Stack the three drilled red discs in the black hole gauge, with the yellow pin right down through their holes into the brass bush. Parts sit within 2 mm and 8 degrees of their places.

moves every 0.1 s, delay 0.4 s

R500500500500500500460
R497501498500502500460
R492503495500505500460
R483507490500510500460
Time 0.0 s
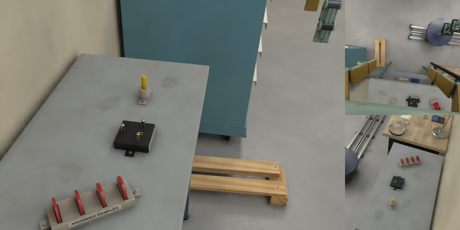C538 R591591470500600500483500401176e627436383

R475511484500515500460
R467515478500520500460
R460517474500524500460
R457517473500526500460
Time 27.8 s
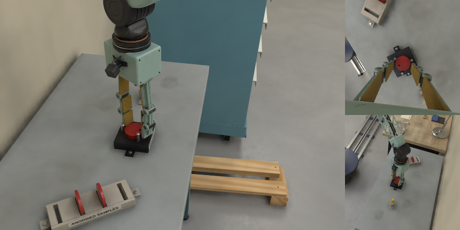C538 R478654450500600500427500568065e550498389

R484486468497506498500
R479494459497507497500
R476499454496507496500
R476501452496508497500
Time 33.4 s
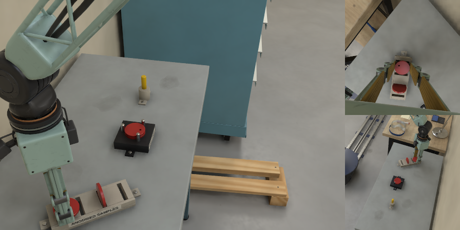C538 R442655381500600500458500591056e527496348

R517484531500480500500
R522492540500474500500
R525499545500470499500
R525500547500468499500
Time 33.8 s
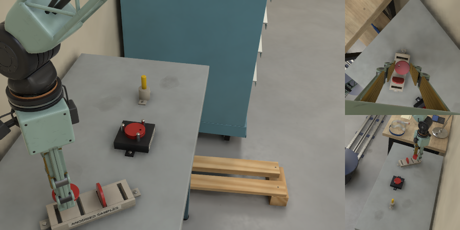C538 R443644384500600500450500587056e530489348

R526500549500467500500
R527501549501468500500
R527502548501468500500
R526501548501467499500
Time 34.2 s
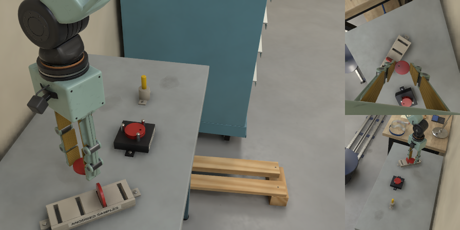C538 R453641402500600499420500560056e537486357

R526501548501468499500
R525502546501469500500
R522505540502473500500
R517508532502479500500
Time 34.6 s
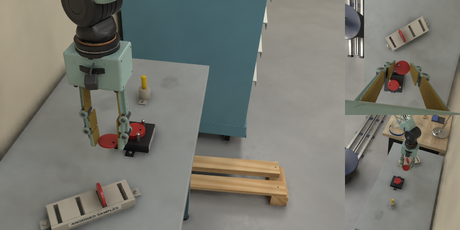C538 R464641423499600499401499514056e544486370

R511511520502486500500
R506510511501493500500
R502509504501497500500
R500506501
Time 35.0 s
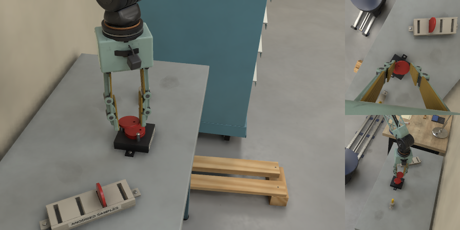C538 R475643441500600499404499471056e550489382

R500503500
hold
hold
hold
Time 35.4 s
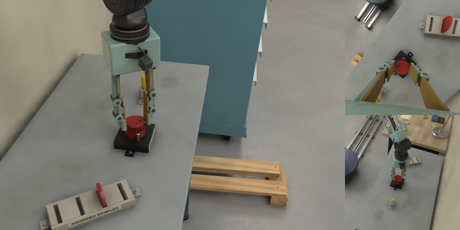C538 R477647446500600499408499461055e551492386

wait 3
R500502500
R499505501500499500500
R499506501
R500505500
R500506500501500500500
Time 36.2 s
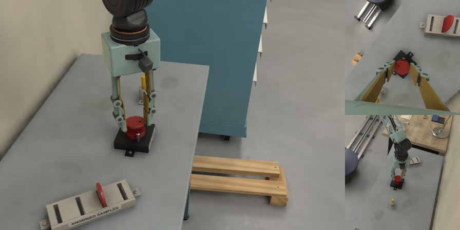C538 R477647446500600500408500461056e551493386

R500508500
R499508500
R500504500
R500502500
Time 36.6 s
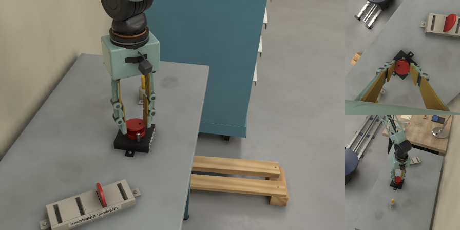C538 R477650446500600499408500460056e550494387

hold
hold
R500501500500500500514
R500501500500500500509
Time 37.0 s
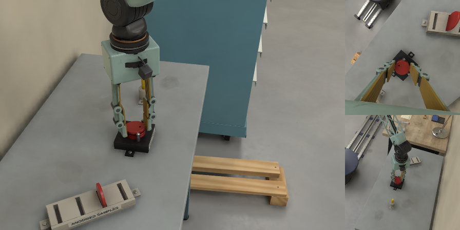C538 R477652446500600500408500460056e550496387

hold
hold
hold
hold
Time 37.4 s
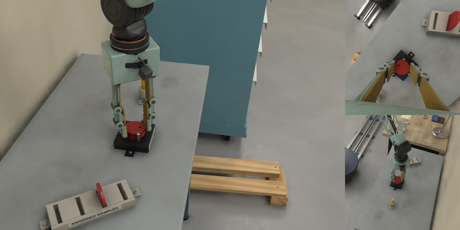C538 R477653446500600500408500460056e550496387

hold
hold
hold
hold
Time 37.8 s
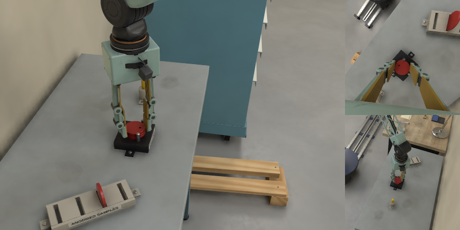C538 R477653446500600500408500460059e550496387

R500495500
R500489500
R500480500
R500474502
R501473509
R501475519501500500473
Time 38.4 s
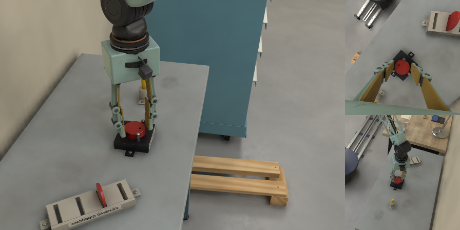C538 R477652446500600500408500460065e550496387

R501483531502500501500
R503489540502500501500
R503495548503500501500
R503497550504500501500
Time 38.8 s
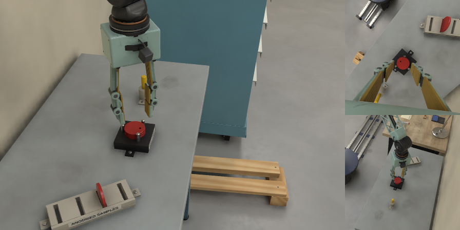C538 R477641449500600501408500460065e552490385

R503498551505500502500
R502499551505500502500
R503500550505500502500
R502501546505500502500
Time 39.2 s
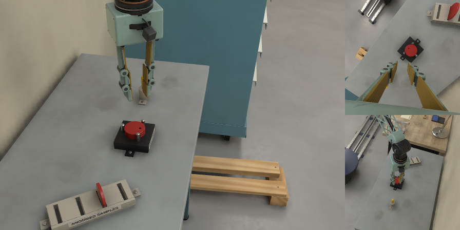C538 R478636466498600504408500460038e556493392

R502506537505500502500
R501511526504500502500
R501515514
R500514507
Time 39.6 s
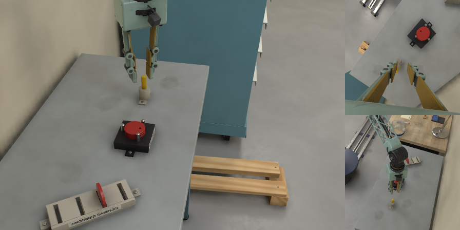C538 R480635488497600509408500460038e558503401

R500512502
R500508501
R500503500
hold
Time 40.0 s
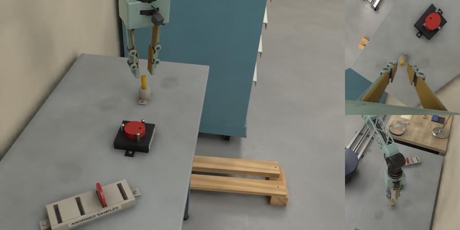C538 R480639497495599511408500460038e559512407

hold
hold
R500500500
hold
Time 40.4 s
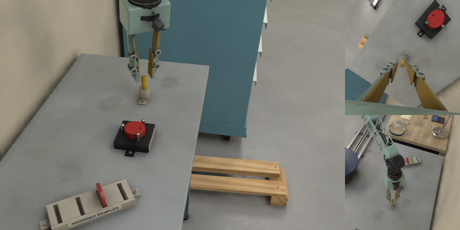C538 R480642498495599512409500460038e559513407

hold
R500503500
R500506500
R500509500
R500509499
R500508499
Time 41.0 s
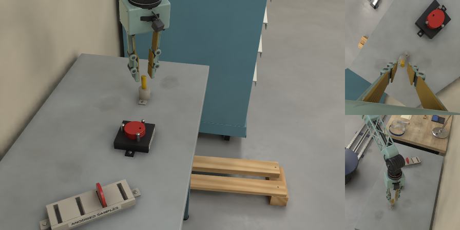C538 R480642498495599513408500460038e559513407

R500507500
hold
hold
R500500499501500500470
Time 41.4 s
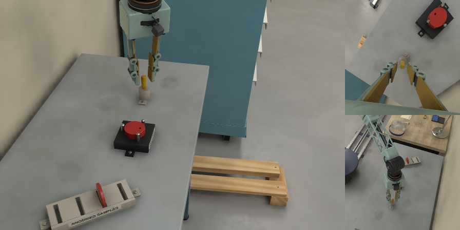C538 R480646497495599513408500460038e558515407

hold
R500500500
hold
hold
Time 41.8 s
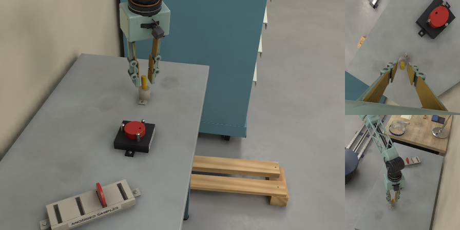C538 R480647498495599513408500460038e558516408

hold
hold
hold
R500496500
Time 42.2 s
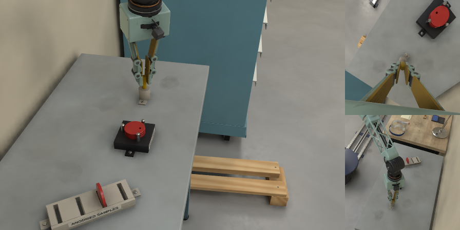C538 R480647497495599513408501460014e558515407

R500490500
R500481500
R500474499
R500469497499500500500
R501469493
R500474485
R500482474
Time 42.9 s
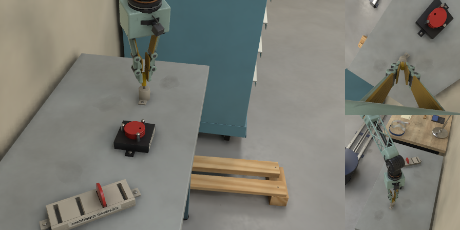C538 R480643497494599514409500460014e559512407

R500491463
R501497454
R501500450
R500501450
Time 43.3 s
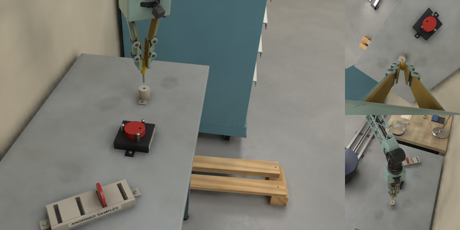C538 R480631494494599513409500460014e561503403

R500501450
R501501451
R501503456
R500505463
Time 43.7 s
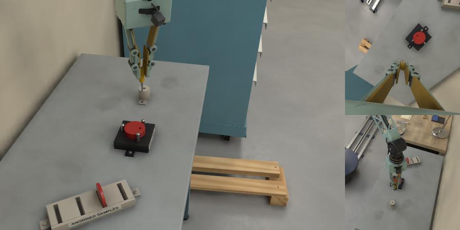C538 R480629476493599515408500460014e560488392

R500507474
R500508484
R500508493
R500506498
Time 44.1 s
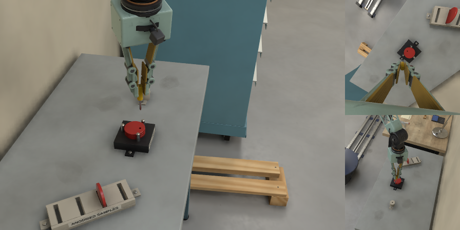C538 R480630455494599515408500460014e559477381

R500503500
hold
hold
hold
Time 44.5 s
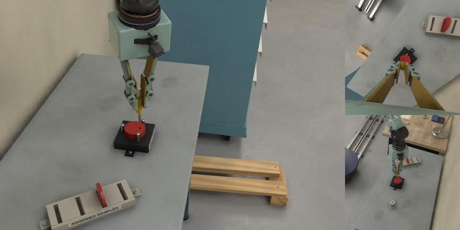C538 R480633447495599513408500460014e558476378

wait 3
R500502500
R500504500
R499505500
R499505500
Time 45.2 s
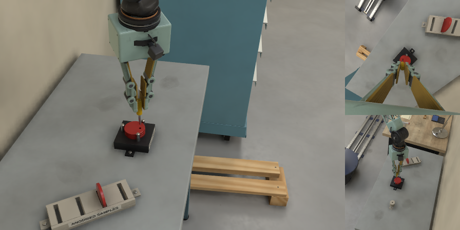C538 R480634447494599513409500460014e557476378

R500507500
R500509500
R500511501
R500512501
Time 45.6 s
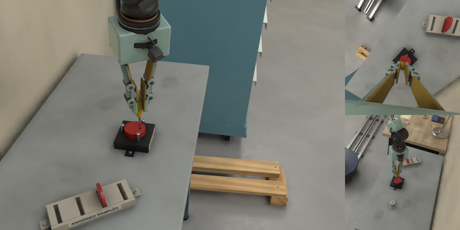C538 R480635447495599513409500460014e557477379

R501512500
R500511500
R500510500
R500510500
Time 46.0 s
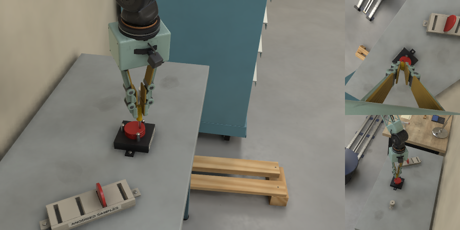C538 R480639447495599513408500460014e556479380

R500508500
R500505500
hold
hold
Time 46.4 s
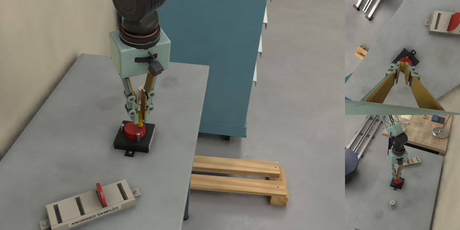C538 R480644447495599513408500460014e554482381

R500501500500500500521
hold
hold
hold
hold
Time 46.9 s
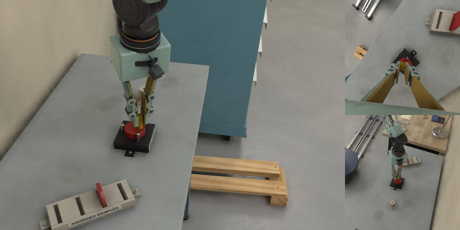C538 R480646447494599513409500460014e554484381

hold
hold
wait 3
R500499500
R500494500
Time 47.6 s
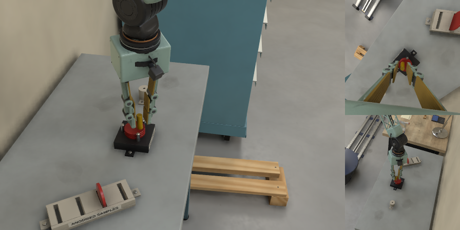C538 R480646447495599513409500460035e554484381

R500487500
R500475500
R500466500
R500461500
R500464500
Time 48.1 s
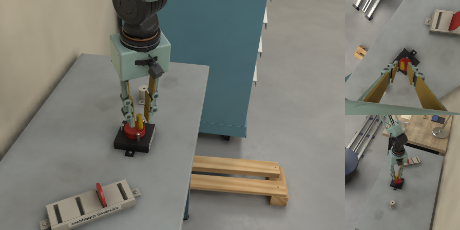C538 R480645447494599513409500460035e554483381

R500473500
R500483500
R499493501
hold
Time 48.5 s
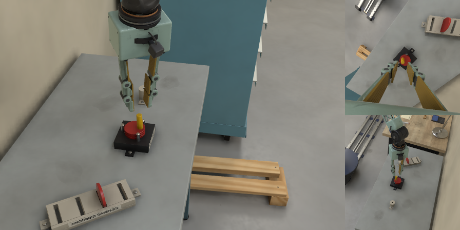C538 R480630447494599513409500460035e558475378

R500501500
hold
hold
hold
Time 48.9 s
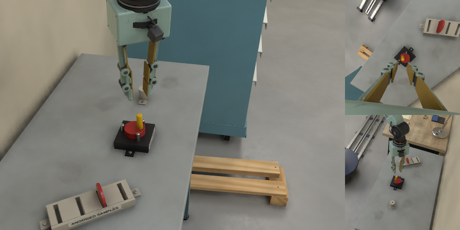C538 R480624447494599513409500460035e560471376

hold
hold
hold
hold
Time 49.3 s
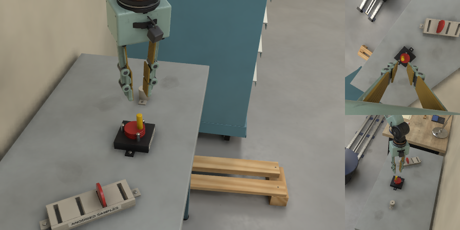C538 R480624447494599513409500460035e560471376

hold
hold
hold
hold
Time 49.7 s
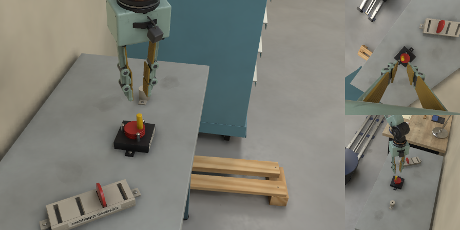C538 R480624447494599513409500460035e560471376

done
